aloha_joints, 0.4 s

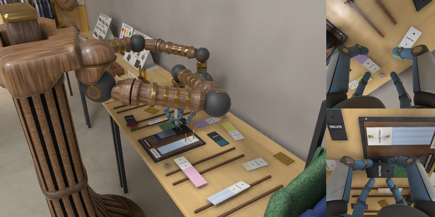R joints 40 82 -99 122 78 -87 -50, 542 -93 94, -1 0 -100, -68 74 0, 67, tips 0 -45 178, 44 -4 178, -3 42 178, -42 4 178. L joints 18 84 -92 78 84 -86 -33, 763 7 114, 0 0 -100, 4 100 0, 100, tips 0 60 178, 60 0 179, 0 -60 179, -60 0 179. Torso joints 344. Base. Camera -183 -1224 928, 42 76 -49, 86 -50 -4
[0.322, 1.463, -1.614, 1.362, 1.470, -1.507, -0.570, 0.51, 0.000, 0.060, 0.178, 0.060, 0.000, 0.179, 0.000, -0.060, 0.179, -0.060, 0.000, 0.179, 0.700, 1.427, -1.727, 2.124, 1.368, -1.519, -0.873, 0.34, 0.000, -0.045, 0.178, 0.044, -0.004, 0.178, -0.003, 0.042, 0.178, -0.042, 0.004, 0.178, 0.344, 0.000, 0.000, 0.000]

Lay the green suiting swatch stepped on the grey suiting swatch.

[0.322, 1.463, -1.614, 1.362, 1.469, -1.507, -0.569, 0.51, 0.000, 0.059, 0.178, 0.060, 0.000, 0.179, 0.000, -0.060, 0.178, -0.061, 0.000, 0.179, 0.732, 1.409, -1.726, 2.134, 1.356, -1.491, -0.891, 0.27, 0.000, -0.039, 0.176, 0.036, 0.000, 0.175, 0.000, 0.034, 0.176, -0.034, 0.000, 0.176, 0.344, 0.000, 0.000, 0.000]
